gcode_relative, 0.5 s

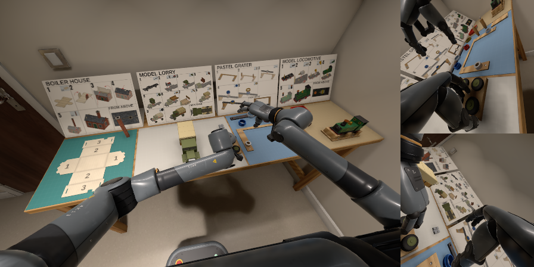R 598 -318 161, 53 -1 -85, 71 55 44, 85, tips 17 -4 124, 28 98 125, 6 98 124, -13 41 66. L 520 -203 37, 11 5 -99, -74 67 -5, 53, tips 16 -12 123, 27 -82 125, 6 -82 124, -13 -41 67. Base. Camera 128 -13 609, 67 -11 -74, -16 -99 0

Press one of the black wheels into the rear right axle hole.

T1 G91 G1 X0.0 Y0.0 Z0.0 A0.0 B0.0 C0.0 S84.8
T2 G91 G1 X0.3 Y-0.1 Z-6.6 A-0.4 B0.2 C0.1 S44.7
T2 M100 (thumb) 0.9 -5.2 0.0
T2 M100 (index) -0.1 5.2 0.0
T2 M100 (middle) 0.0 5.0 -0.1
